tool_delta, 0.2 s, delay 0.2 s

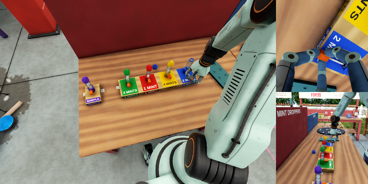R 331 621 421, -1 100 4, -25 -4 97, 13, tips 0 -13 146, 13 8 146, -14 8 146. Base. Head -14 62. Camera 685, 0 88 47, 100 0 0

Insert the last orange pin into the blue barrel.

R499511500500500500487t500510495i487492492m513493493 B500500500 E501500
